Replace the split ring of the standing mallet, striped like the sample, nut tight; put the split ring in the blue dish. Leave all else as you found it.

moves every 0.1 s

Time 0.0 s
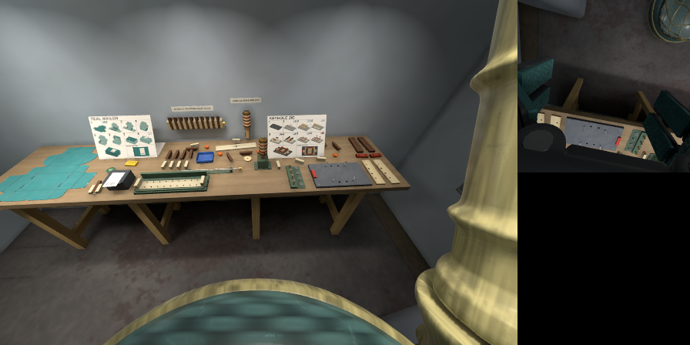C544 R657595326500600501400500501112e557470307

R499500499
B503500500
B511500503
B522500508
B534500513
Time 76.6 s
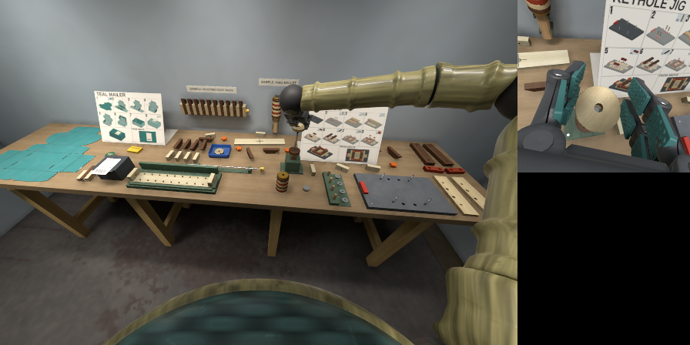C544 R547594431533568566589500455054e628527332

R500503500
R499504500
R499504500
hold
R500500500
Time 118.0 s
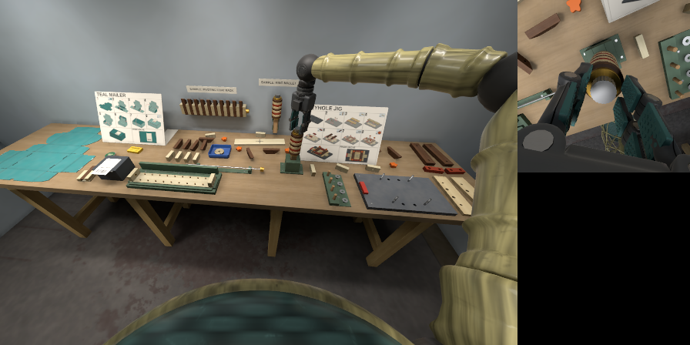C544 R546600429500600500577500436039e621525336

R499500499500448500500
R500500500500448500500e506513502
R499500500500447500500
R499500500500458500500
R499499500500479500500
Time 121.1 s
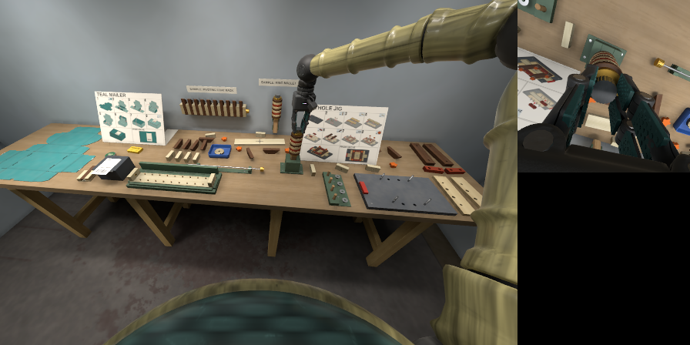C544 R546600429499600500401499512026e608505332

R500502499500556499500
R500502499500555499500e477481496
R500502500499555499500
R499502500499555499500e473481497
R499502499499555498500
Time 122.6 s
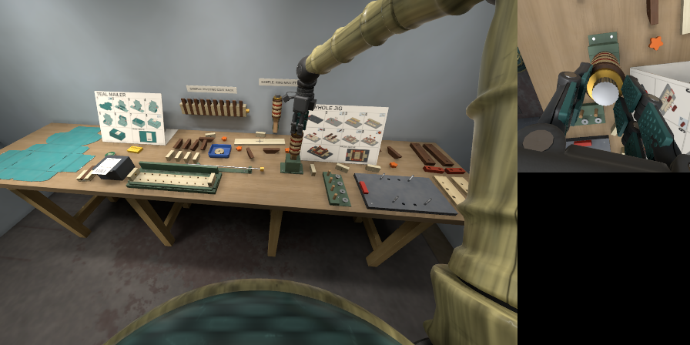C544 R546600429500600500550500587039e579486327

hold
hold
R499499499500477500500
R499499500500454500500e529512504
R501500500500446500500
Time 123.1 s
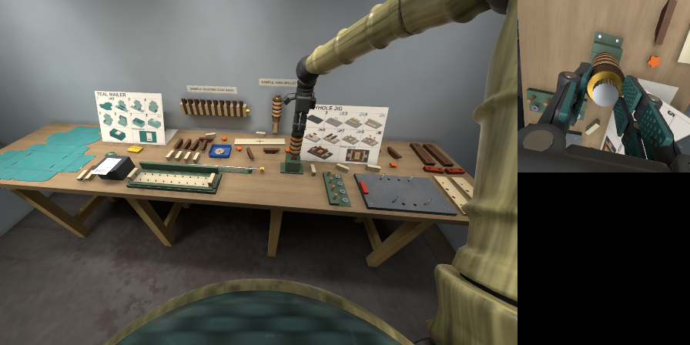C544 R546600429500600500518500598039e585488328

R501501500500445500500e533518505
R499500500500445500500
R499499500500445501500e529520505
R500499500500445501500
R501500500500445500500e524520505
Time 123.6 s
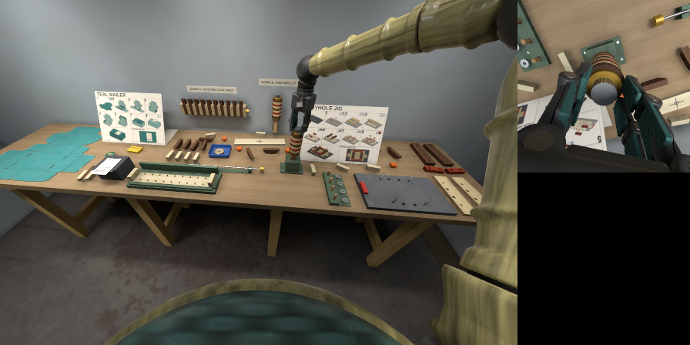C544 R546600429500600500418500557039e600498331

R499500500500445500500
R498500500500445500500e520521505
R499499500500445500500
R500500499500445500500e517519504
R500500500500445500500
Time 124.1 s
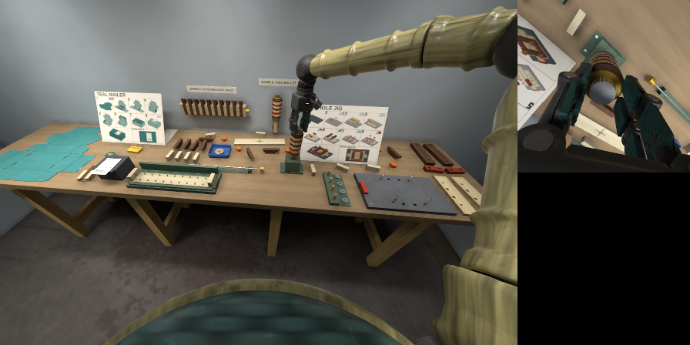C544 R546600429500600500410500457039e611509333

R500500500500446500500e514519504
R499499500500446500500
R500500499500447500500e512517504
R500500500500447500500
R500500500500448500500e509515503
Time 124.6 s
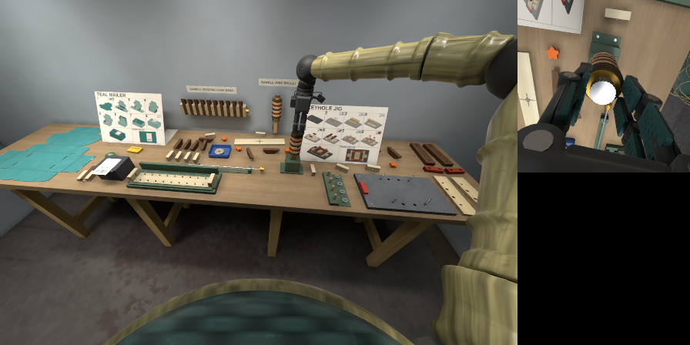C544 R546600429500600500488500401039e617518335

R499500500500448500500
R499500499500447500500e508516503
R499499500500447500500
R500500500500448500500e507514503
R500500500500448500500
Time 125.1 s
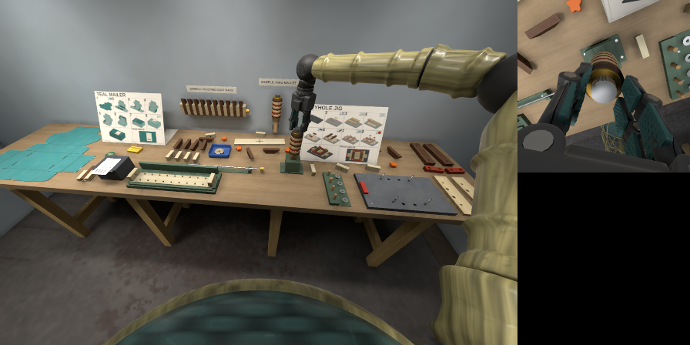C544 R546600429500600500577500436039e621526336

R500501499500447500500e506514503
R499499500500448500500
R499500500500448500500e504513503
R499499500500457500500
R500500499500478500500
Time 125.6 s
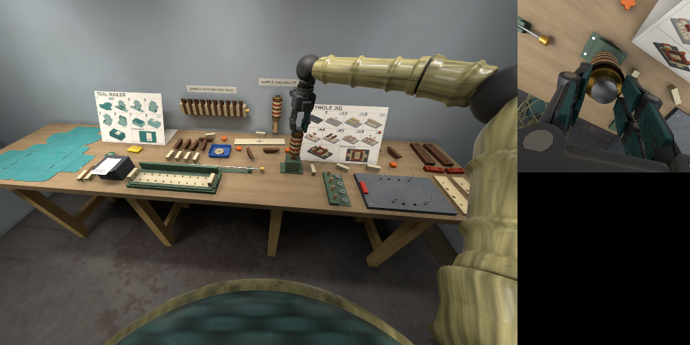C544 R546600429500600500598500518039e624532337

hold
R499500500500500500500
R499500500500500500461
hold
hold
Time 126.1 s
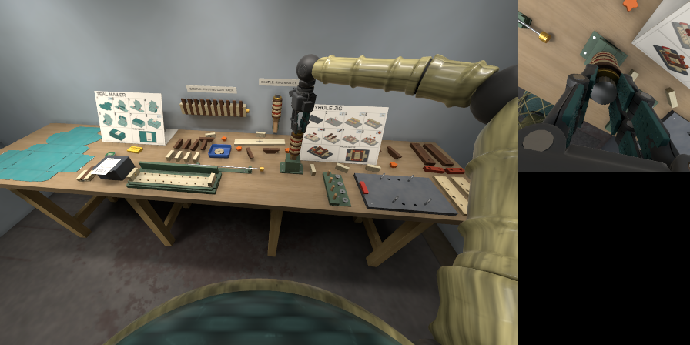C544 R546600429500600500598500519026e624532337

hold
hold
hold
R499499500500522500500
R499499500500544500500e497492499
R499499499500552500500
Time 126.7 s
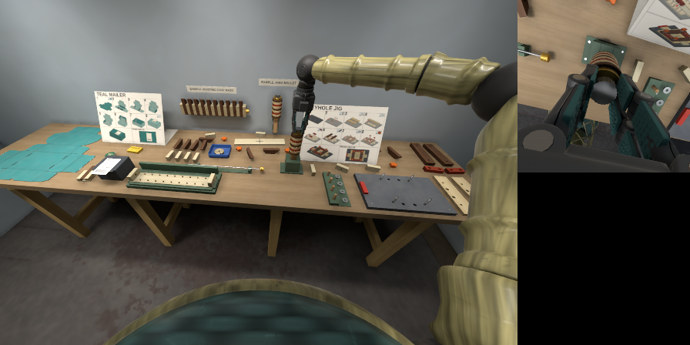C544 R546600429500600500597500477026e623530337

R500499499500552500500e496489498
R500499499500552500500
R499500500500552500500e494488498
R499500500500552500500
R499500500500553500500e493487498
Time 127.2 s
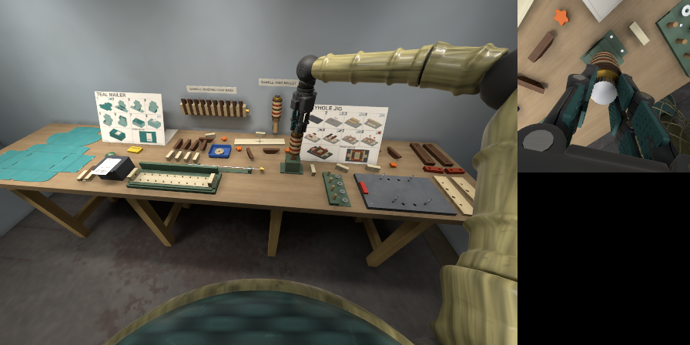C544 R546600429500600500544500410026e620523336

R500500499500553500500
R500500499500552500500e492486497
R499500499499552500500
R499500500499553500500e490486498
R499500499499553500500
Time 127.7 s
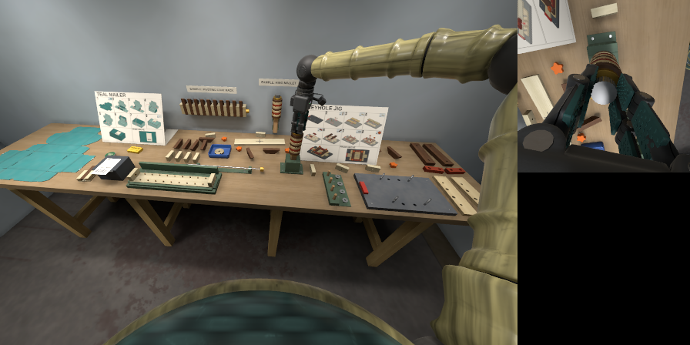C544 R546600429500600501449500414026e616515334

R499500499499553500500e488485497
R499500499499554500500
R500500499499555500500e486484497
R499500499499555500500
R500501500499555500500e483483497
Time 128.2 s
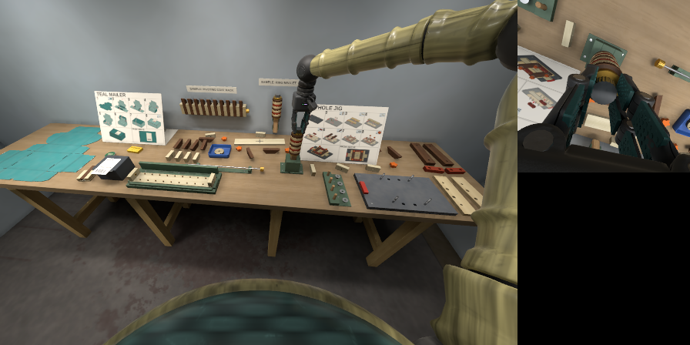C544 R546600429500600501400500509026e608506332

R499501500499555500500
R499501499499555500500e480483497
R499501499499555499500
R500501499499555499500e476482497
R500501499499556499500
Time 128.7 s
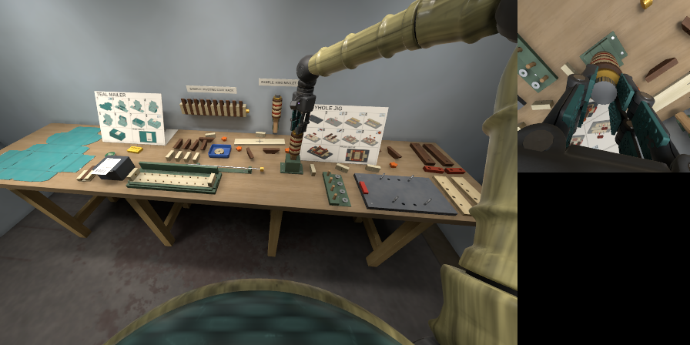C544 R546600429500600500456500590026e597496330

R499502499499556499500e472482496
R499502498499557499500
R499502498499558500500e467483495
R500502498499560500500e465485495
R500502498499558499500e463487496
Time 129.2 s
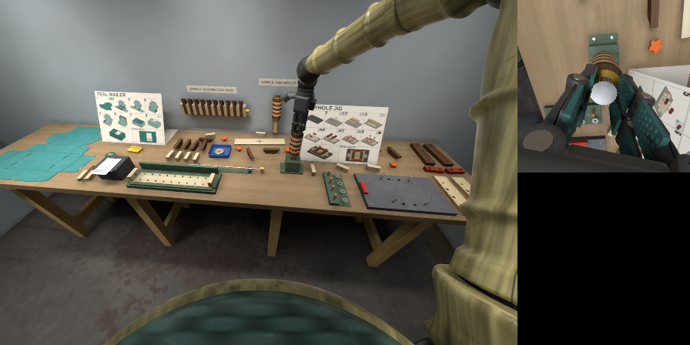C544 R546600429499600500546500589027e581487328

R500502499499547499500
R500501498500525500500
R500501498
hold
hold
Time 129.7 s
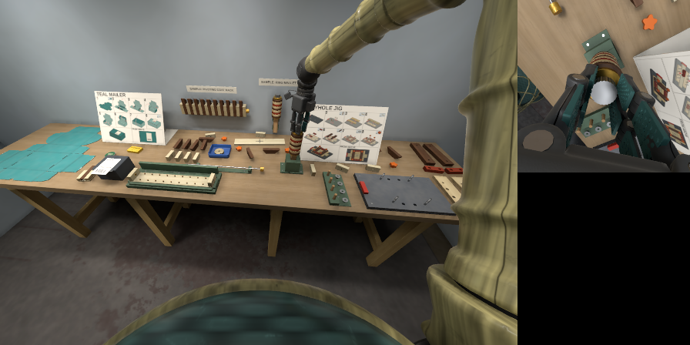C544 R546600429500600501579500562027e573484327

R499501499499500499518
hold
hold
hold
R500495500500500500540
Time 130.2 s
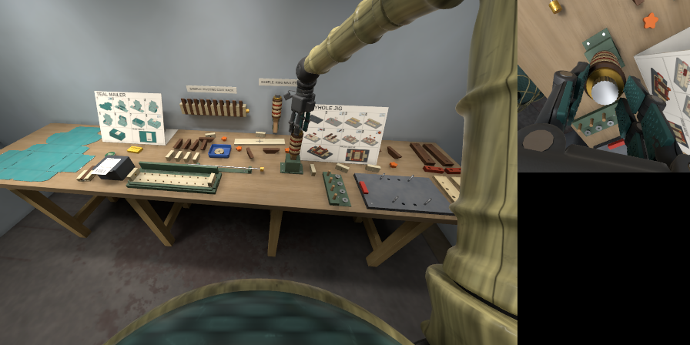C544 R546600429500600500579500562049e572484327

R500483500500500500540e489491493
R500469499500500500533e487486488
R498458499e494485485
R499458500e499488486
R501466501e500491489
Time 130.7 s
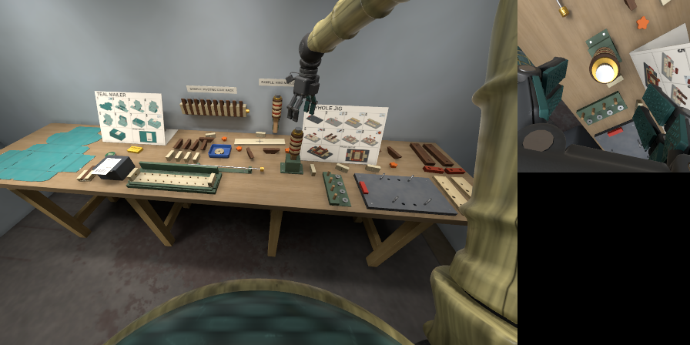C544 R546582429500600501579500562090e569477321

R500478501
R499490500
hold
R500500500
hold
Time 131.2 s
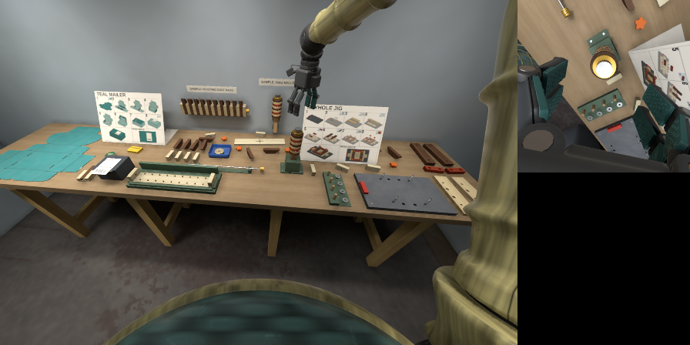C544 R546578429500600500579500562090e568476319

hold
hold
hold
hold
hold
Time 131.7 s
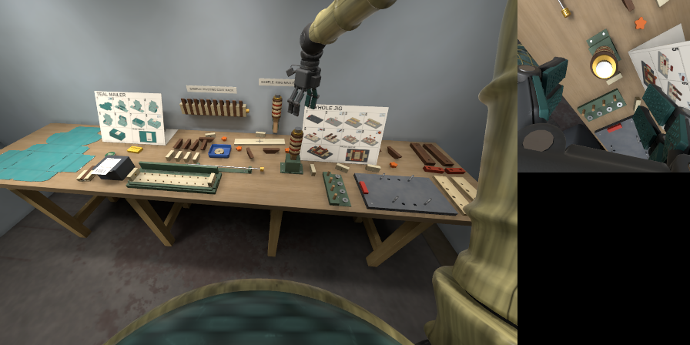C544 R546578429500600500579500562090e569476319

hold
hold
hold
hold
hold
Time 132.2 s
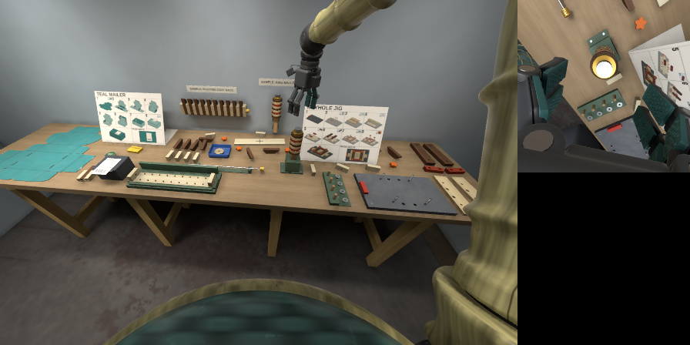C544 R546578429500600500579500562090e569476319

done
